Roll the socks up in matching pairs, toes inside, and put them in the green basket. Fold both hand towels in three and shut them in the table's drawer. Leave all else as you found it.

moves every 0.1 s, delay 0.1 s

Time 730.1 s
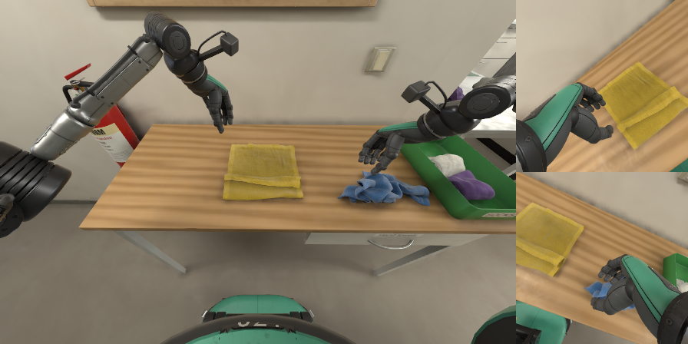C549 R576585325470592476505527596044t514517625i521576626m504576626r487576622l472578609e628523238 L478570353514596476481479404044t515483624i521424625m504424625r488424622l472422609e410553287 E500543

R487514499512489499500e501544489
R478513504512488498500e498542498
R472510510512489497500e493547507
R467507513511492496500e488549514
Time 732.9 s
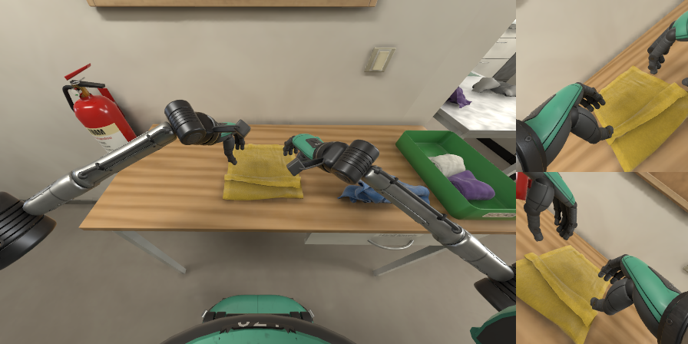C549 R526594338481594530477466591046t515517625i521577626m504577626r487577622l472580610e606582252 L486592345517598510477514404046t515483624i521423625m504423625r487422622l472420609e400567273 E500543

R496526496503499502500e501505486 L504532491513501498500
R497527496504499501500 L504531492512501497500
R497528496504499501500 L502529493510501497500
R498526497503500501500 L501526495509500498500
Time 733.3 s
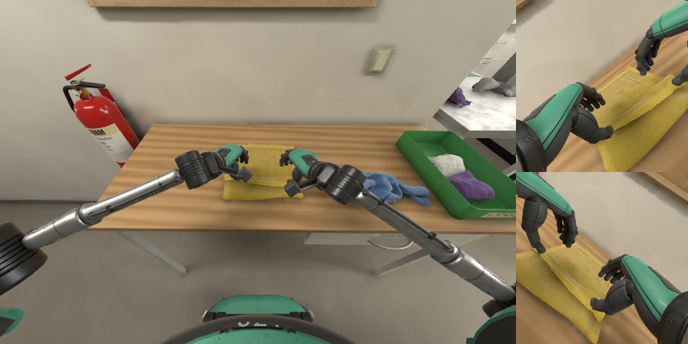C549 R524606337478592534476461589047t515516625i521577626m504578626r487578622l472580610e606585245 L488606342520594528476532409046t515483624i521423625m504422625r487422622l473420609e398575263 E500543

R498522497502500501500 L501521497507500499500e501510489
R499516497502500500500 L501515498504500499500
R500509498 L500508499
hold
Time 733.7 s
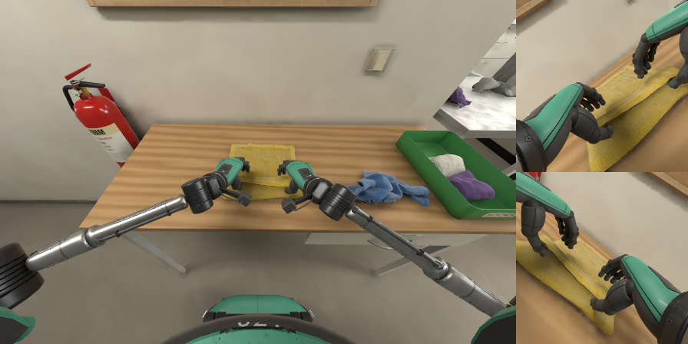C549 R523615336477590537477458588047t515516625i521577626m504578626r487578622l472580610e605588240 L488615341522590537476542412046t515484624i521423625m504422625r487422622l473420609e398579258 E500543

hold
hold
R500500503 L500500502501500500500
R500501506501500500500 L500501505
R499502509 L500501508501500499500
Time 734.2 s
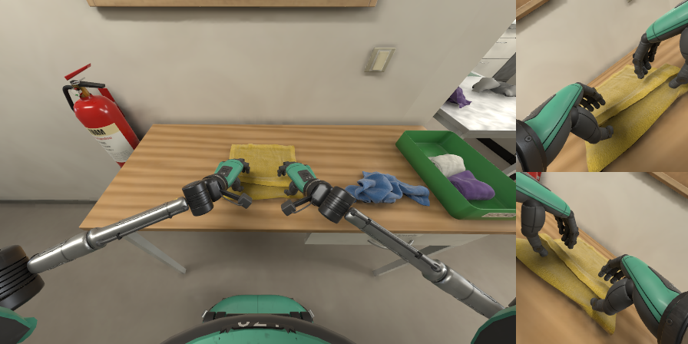C549 R523616336477590538477457587047t515516625i521577626m504578626r487578622l472580610e604589240 L489616341523590538476543413046t515484624i521423625m504422625r487422622l473420609e398580257 E500543

R499501511 L499501509
R500500512501500501500 L500500510
R500500511 L500500510501499500500
R501500512 L500500510
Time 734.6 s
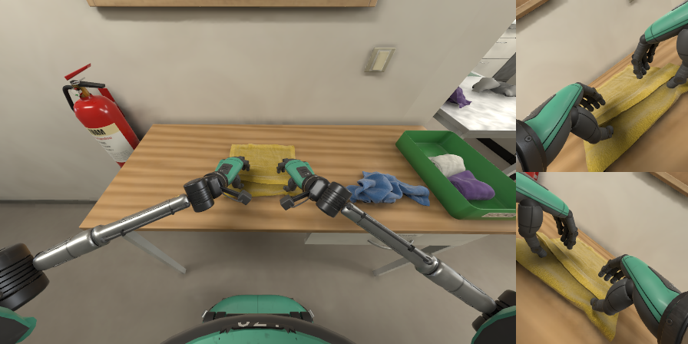C549 R523616340477589539477456587047t515516625i521577626m504578626r487578622l472580610e603589242 L489616345523589539477544413046t515484624i521423625m504422625r487422622l473420609e399580259 E500543

R500499512 L500500510
R500500512 L500499510
R500499512 L500499510
R500499512 L500499511
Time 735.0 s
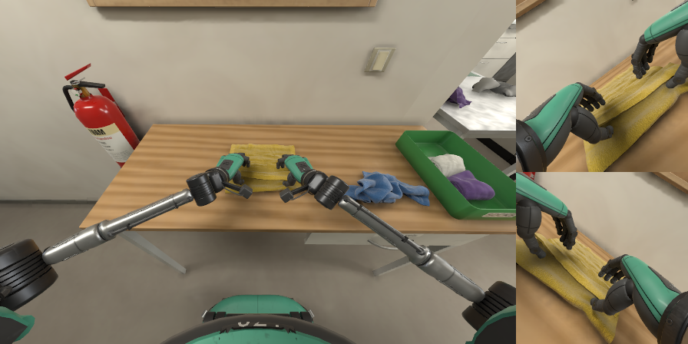C549 R523616345476589539477456587047t515516625i521577626m504578626r487578622l472580610e601589246 L489616349523589539477544413046t515484624i521423625m504422625r487422622l473420609e401581261 E500543

R500499512 L500499510
R500500511 L499500509
R500499510 L500499509
R500499507 L500499507
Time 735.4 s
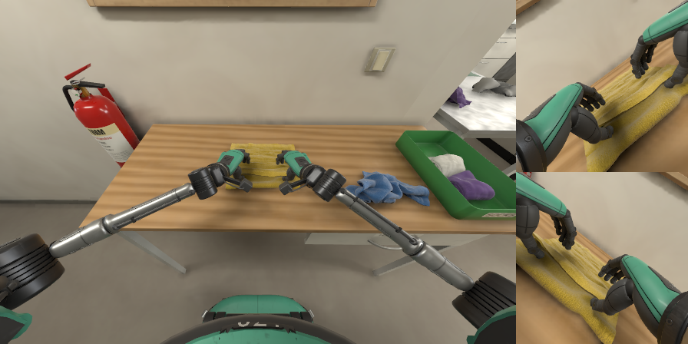C549 R523616351476589539477456587047t515516625i521577626m504578626r487578622l472580610e600589249 L488616353523589539477544413046t515484624i521423625m504422625r487422622l473420609e402580263 E500543

R500499505 L500500504
R500500503 L500500502
hold
hold
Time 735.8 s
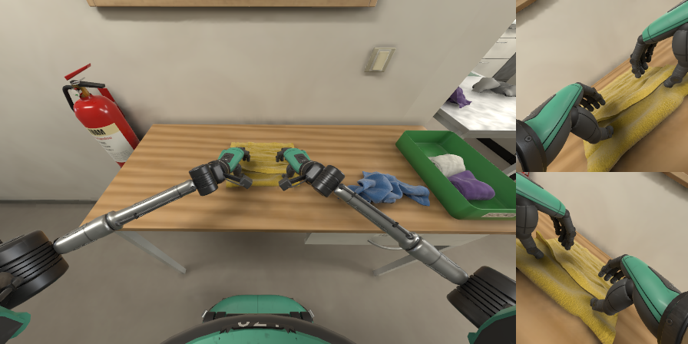C549 R523616353476589539477456587047t515516625i521577626m504578626r487578622l472580610e599589251 L489616355523589539477544413046t515484624i521423625m504422625r487422622l473420609e403580264 E500543

hold
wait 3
R501500496501500500500t500502500i500499500m500499500r500499500l500499500 L499500497501500500500t500499500i500501500m500501500r500501500l500501500
R501500493502501500500t500504500i500497500m500497500r500497500 L499500494502500500500t500497500i500503500m500503500r500503500
R501500489503502500500t500506499i500496499m500498499r500494500l500494500e502503489 L499501490503499499500t500496500i500502500m500501500r500506500l500506500e496502493
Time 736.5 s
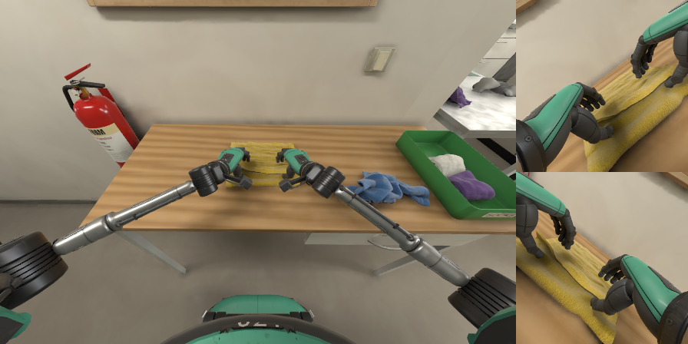C549 R523616352477589540477455586045t515517625i521577626m504577626r487577622l472579610e599589250 L488616354523589540477545414045t515483624i521423625m504423625r487423622l473420609e403580263 E500543

R501501487504502500500t500502500i500497500m500498500r500498500l500499500 L500501488504498499500t501489498i500506499m500503499l500506500
R501501486504501501500t500503500i500498500m500498500r500495500l500495500 L500502487504498499500t500498500i500503500m500504500r500502500l500502500
R500501486504501501500t501510498i499494499m500496499r500496500l500495500 L499501487504498499500t500495500i500504500m500503500r500503500l500504500
R500502486504502501500t500502500i500497500m500496500r500498500l500497500 L499501487504498499500t499502501i500500501r500502500l500501500
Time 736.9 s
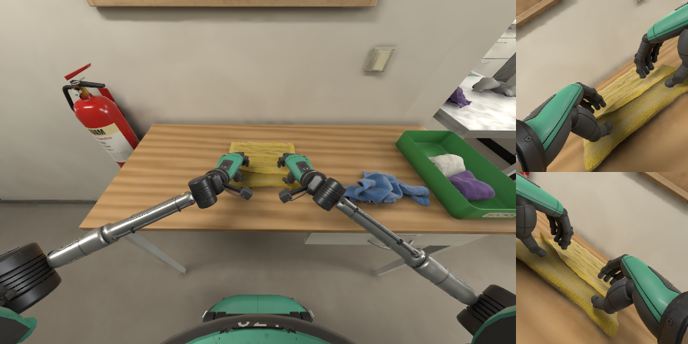C549 R524616347477586545480450584037t515522624i521573625m504574625r487572622l472575610e600591244 L488616350523586546480550416034t515476624i521428625m504427625r487428622l473425610e402582259 E500543

R500501486504502501500t500504500i500497500m500498500r500496500l500496500 L500501487504499499500t500498500i500504500m500505500r500503500l500504500
R501501486504502501500t499498501i500500501r500498500l500498500 L499502487503499499500r500502500
R501501487503502501500t499502500i500496500m500495500r500496500l500496500 L499502487503499499500t500497500m500501500r500504500l500505500
R500502487503501501500 L500501487503498499500t501488497i500507498m500501499r500504500l500504500
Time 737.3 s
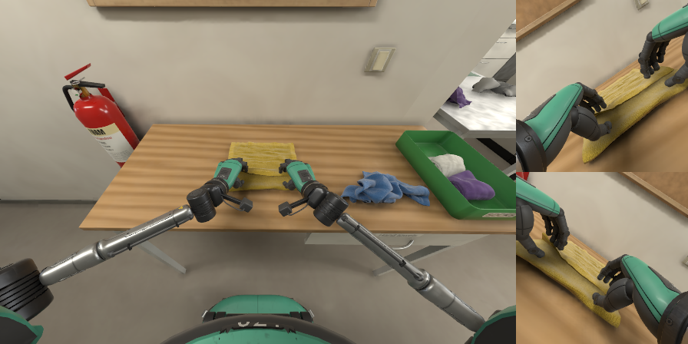C549 R524617341477583551483445582029t515526624i521569626m504571625r487568622l472570610e599594236 L488617345523583551483555418028t515474624i521432625m504431625r488431622l473429610e401585254 E500543

R500501487503501501500t500503500i500495500m500495500r500496500l500496500 L500501487503498499500t500498501i500505500m500505500r500504500l500504500
R500502486503501501500t501500500i500499500m501500500r500496500l500496500 L499501488503499499500t500500501m500504500
R500502486503501500500t501506499i500496499m500499500r500496500l500496500e499501484 L499501488503499499500t499501502i500502501m500504501r500503500l500503500
R500502487502501500500t500499501i500497500m500498500r500498500e499501485 L500501488502499499500t500499500i500501500m500501500r500504500l500504500
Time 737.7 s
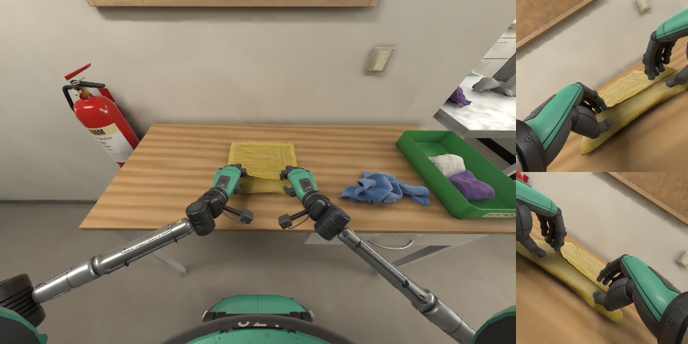C549 R524617336477580555486441579021t515530624i521565625m504566625r487563622l472565610e597596228 L487617339523580555485559421019t515470624i521437625m504435625r488436622l472434610e400587248 E500543

R501501489502501501500t499501501i500496500m500495500r500498500e497502485 L500501489502499499500t500492498i500505499m500503500r500505500l500505500
R501501492t499501501m500495500e497502488 L500501492t500499500i500502500r500501500l500501500
R500501494501501500500t500505499i500497500m500499500r500496500l501496500e497501492 L500501494501499500500t500497500i500501500m500501500r500503500l500502500
Rt500500501i500499500m500499500r501500500l501500500 Lt501489497i500505498m500503499r500503500l500503500
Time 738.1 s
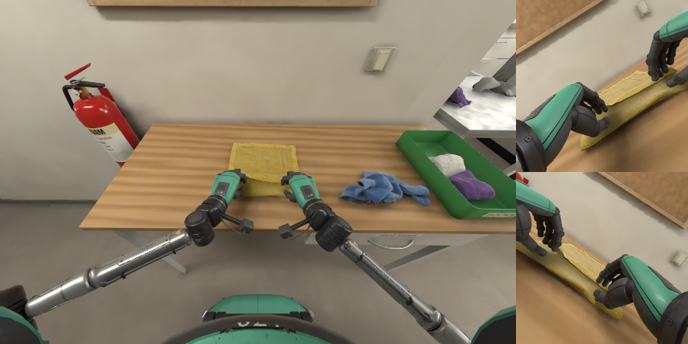C549 R525618332477579558487439578013t515534624i521561625m504561625r487561622l472563610e597596222 L487618335523578557487561422012t515466624i521440625m504438625r488440622l472438610e399588244 E500543

Rm500499500 L500500499t500499500i500501500m500501500r500501500l500501500
R500500500t500497501i500501500r500502500 Lt499505501i500498501m500501500r500497500l500497500
Lr500497500
L500500500t500504501
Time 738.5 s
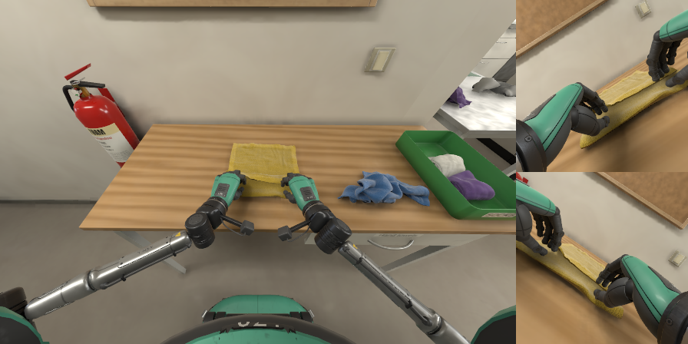C549 R525618331477578558487439578011t515534625i521560625m504561625r488561622l473563610e596596221 L487618335523578558487561422010t515465624i521440625m504439625r488440622l472438610e400588244 E500543

R500500500497500500500t500497500 L500500500497500500500
R500501501494500500500 L500501501494499501500
R500501503490501499500t499497500 L500501502490499502500
R500501503488501498500 L501501503488499502500
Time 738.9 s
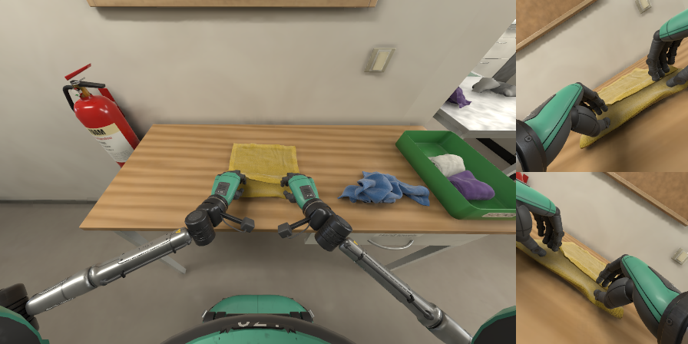C549 R524618331478582553487444582012t515534624i521561625m504561625r487561622l473564610e598596223 L487618335522582553488556418012t515466624i521440625m504439625r488439622l472437610e400588245 E500543

R500501503487501498500 L500502503487500502500t500502501e500492518
R500501504487501498500t499497501i500501500m500501500 L500502503487500502500i500499500r500499500
R500501503487501498500t499496501 L500501503487499502500t500503501
R500501503488501499500t499494501i500503500m500503500r500503500l500503500 L501501503489499502500t499506501i500497500m500498501r500497500l500498500
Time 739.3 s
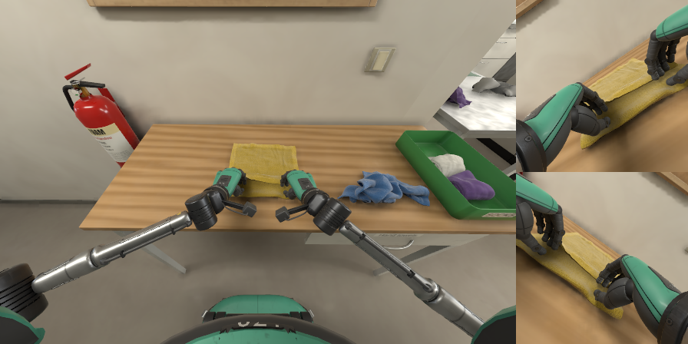C549 R524619332481591537487460591013t515533624i521561625m504561625r487561622l473564610e600594233 L487619336520591537487540409011t516465624i521439625m504439625r487439622l472437610e400585252 E500543

R500501504491501499500t499493501 L501500503491499501500t499508501l500497500
R500500504494501499500t499492501i500503500m500503500r500503500 L500500503493499501500m500498500
R500500504495501499500t499490501i500503500m500503500r500503500l500503500 L500501503494499501500t499510500i500497500m500496500r500497500l500497500
R500501504494501499500 L500501504495499501500i500499500m500498500r500499500l500499500
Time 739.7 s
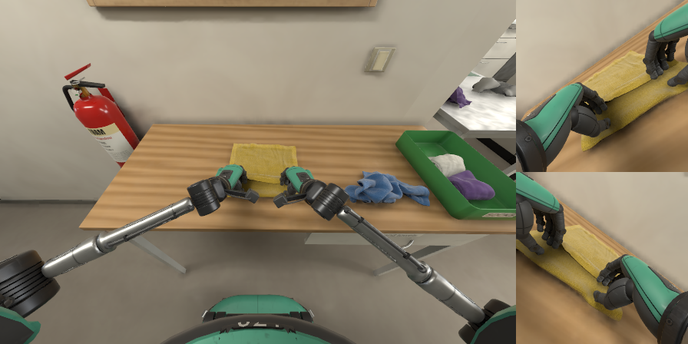C549 R524619333482595525488472595019t515531624i521564625m504564625r487564622l473566610e599593239 L487619336517595525488527405017t516468624i521436625m504437625r487436622l472434610e402584257 E500543

R500501504494501499500t499489500i500503500m500503500r500504500l500504500 L500501505495499501500t498512500i500496500m500496500r500496500l500496500
R500501504495501500500t499490500 L500501505495499501500
R500501504495501500500t499488500i500504500m500504500r500504500l500504500 L500501504495498501500t498512501i500495500m500495500r500495500l500495500
R500500504496501499500t499489500m500504500r500503500 L500501503496499501500t499511501
